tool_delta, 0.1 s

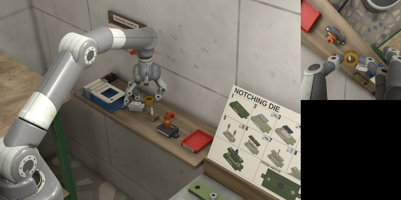R -83 1194 1706, 0 100 0, -100 0 6, 36, tips 0 -31 175, 30 94 176, 0 28 178, -30 95 176. Base. Camera 1350, -4 58 82, 100 6 0

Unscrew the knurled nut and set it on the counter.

R488527540500500522485t500513496i500500499m500478493r500500500 B500500500
